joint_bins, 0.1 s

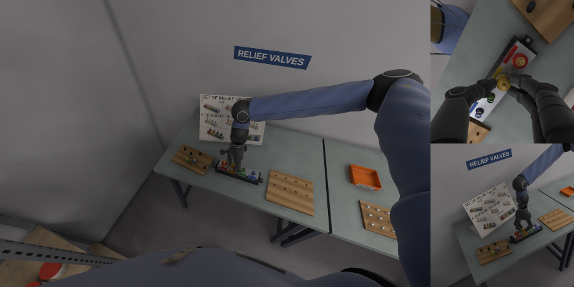R joints 86 25 -109 114 -72 -12 159, 611 -40 78, 0 0 -100, 95 30 0, 19, tips 0 -21 177, 15 20 178, -15 21 178. Torso joints 864. Base. Camera 134 5 825, 63 8 -77, 12 -99 0

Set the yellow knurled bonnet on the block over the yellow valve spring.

129 127 127 128 128 128 119 9 128 124 129 128 130 129 128 130 129 128 128 128 128
